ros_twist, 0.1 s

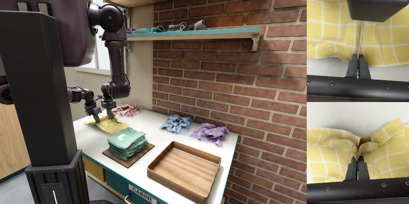R 428 -118 58, 0 0 -100, -65 -76 0, 3. L 352 -51 59, 21 -18 -96, -65 -76 0, 3. Base. Camera -656 -317 530, 94 -11 -32, -11 -99 1

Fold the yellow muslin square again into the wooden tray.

right_twist: {linear: {x: -0.002, y: -0.003, z: 0.091}, angular: {x: 0.00, y: 0.00, z: 0.00}}
right_gripper: {position: 0.003}
left_twist: {linear: {x: 0.008, y: 0.006, z: 0.097}, angular: {x: 0.00, y: 0.00, z: 0.00}}
left_gripper: {position: 0.003}
cmd_vel: {linear: {x: 0.000, y: 0.000}, angular: {z: 0.00}}
